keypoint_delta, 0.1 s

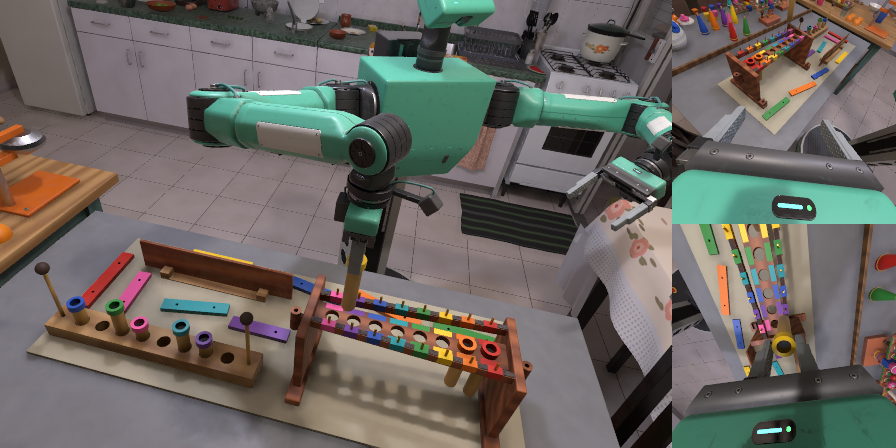R 79 453 513, -1 100 0, -22 0 -98, 33. L 601 453 733, -76 59 -29, -36 0 93, 110. Base. Camera 811, 6 60 80, 100 -10 0

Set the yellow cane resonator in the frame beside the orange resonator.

R552504497500500495502500507 L500500500 B500500500
